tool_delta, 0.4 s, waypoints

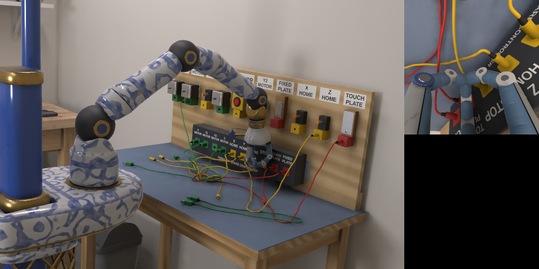R 236 507 1765, 13 98 14, 67 -19 71, 6, tips 0 -14 134, 7 -7 133, -6 -7 134. Base. Camera 582, 2 23 97, 100 -7 0

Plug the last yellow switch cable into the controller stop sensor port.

R500499502499500500528t500527476i466491459m534491458 B501500500
